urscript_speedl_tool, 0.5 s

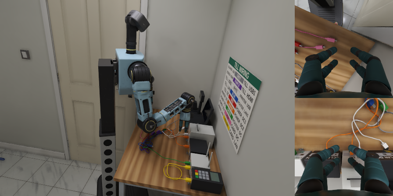R 279 674 1022, 1 100 -2, 18 1 98, 20, tips 19 -18 131, 19 18 131, -19 18 131, -19 -18 131. L 48 700 1415, 0 100 0, -22 0 98, 31, tips 18 23 131, 19 -24 131, -19 -23 131, -19 23 131. Base. Camera 798, 2 41 91, 100 -6 0

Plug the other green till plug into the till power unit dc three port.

speedl(in_tool([0.005, 0.088, 0.033, 0.00, 0.00, 0.00]), a=5) # right
rq_move(210) # right
set_thumb([0.000, 0.000, 0.000]) # right
set_index([0.000, 0.000, 0.000]) # right
set_middle([0.000, 0.000, 0.000]) # right
set_ring([0.000, 0.000, 0.000]) # right
speedl(in_tool([-0.001, 0.001, 0.000, 0.00, 0.00, 0.00]), a=5) # left
rq_move(186) # left
set_thumb([0.000, 0.000, 0.000]) # left
set_index([0.000, 0.000, 0.000]) # left
set_middle([0.000, 0.000, 0.000]) # left
set_ring([0.000, 0.000, 0.000]) # left
set_base([0.000, 0.000, 0.000])
